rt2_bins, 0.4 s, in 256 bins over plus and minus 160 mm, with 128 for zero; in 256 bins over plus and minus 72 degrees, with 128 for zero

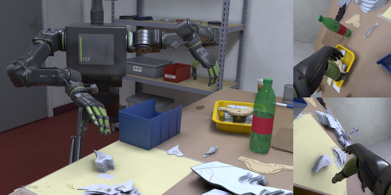R 659 39 120, 43 4 -90, 58 75 31, 96, tips 15 -12 123, 21 106 124, 4 106 125, -13 107 122, -28 104 102. L 347 456 225, -32 6 -94, -63 -76 17, 58, tips 15 -10 124, 21 -83 125, 4 -83 126, -13 -84 121, -28 -86 109. Camera 1736 142 558, -96 6 -28, 5 100 2

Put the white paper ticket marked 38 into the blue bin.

0 141 131 105 127 163 101 0 128 128 128 128 128 128 128 128 128 128 128 128 128 128 128 128 128 128 128 128 128 100 128 128 128 128 128 128 128 128 128 128 128 128 128 128 128
